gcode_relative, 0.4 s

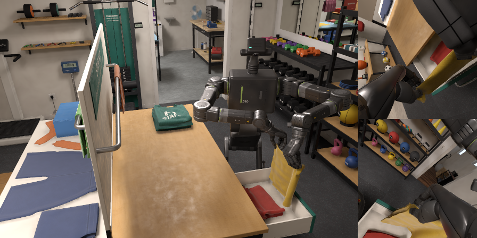R 360 122 981, 5 12 -99, -26 96 11, 2, tips 22 35 125, 21 53 126, 8 51 126, -13 48 122, -28 49 109. L 536 179 984, 21 44 -87, -38 86 34, 1, tips 13 -37 125, 23 -54 125, 3 -52 127, -13 -47 122, -27 -49 110. Base. Camera 1765 -228 1837, -89 -12 -44, -12 99 -3

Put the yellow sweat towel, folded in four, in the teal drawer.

T1 G91 G1 X1.1 Y-3.1 Z-17.5 A0.0 B0.0 C0.0 S0.0
T2 G91 G1 X1.3 Y-3.5 Z-16.9 A0.0 B0.0 C0.0 S0.0
